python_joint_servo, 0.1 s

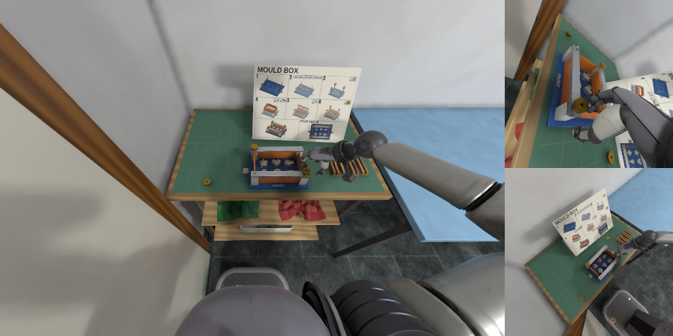R joints 126 74 45 110 -65 -44 -32, 464 -210 867, 0 1 -100, 59 81 1, 39, tips 13 15 105, 21 68 106, 6 64 106, -9 34 55. Torso joints 689. Base. Head 0 54. Camera 124 -1 1352, 58 0 -81, 0 -100 0
arm.servo_j([2.206, 1.299, 0.785, 1.926, -1.136, -0.775, -0.559])
arm.gripper.move(0.039)
arm.move_thumb(0.013, 0.015, 0.105)
arm.move_index(0.021, 0.068, 0.106)
arm.move_middle(0.006, 0.064, 0.106)
arm.move_ring(-0.009, 0.034, 0.055)
torso.move(0.689)
base.move(0.000, 0.000, 0.000)
head.move(-0.001, 0.949)

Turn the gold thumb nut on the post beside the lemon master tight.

arm.servo_j([2.241, 1.388, 0.774, 1.943, -1.163, -0.836, -0.594])
arm.gripper.move(0.036)
arm.move_index(0.020, 0.062, 0.105)
arm.move_middle(0.005, 0.064, 0.105)
